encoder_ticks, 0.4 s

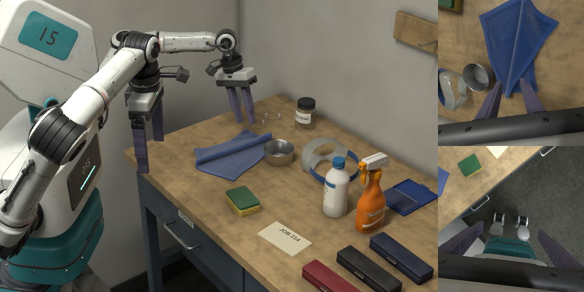R joints 147 7 -97 83 -34 98 -104, 304 25 1184, 0 0 -100, 0 -100 0, 128. L joints -16 107 14 78 -65 78 -128, 451 564 978, 24 -12 -96, -84 48 -27, 41. Torso joints 305. Camera 692 -1199 1981, -16 84 -53, 99 17 -2
3716,2128,941,2993,1659,3158,866,128,1868,3266,2208,2933,1312,2940,590,41,305

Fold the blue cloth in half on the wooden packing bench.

3719,2128,939,2995,1660,3156,865,128,2103,3013,2273,3151,1041,3272,687,41,305
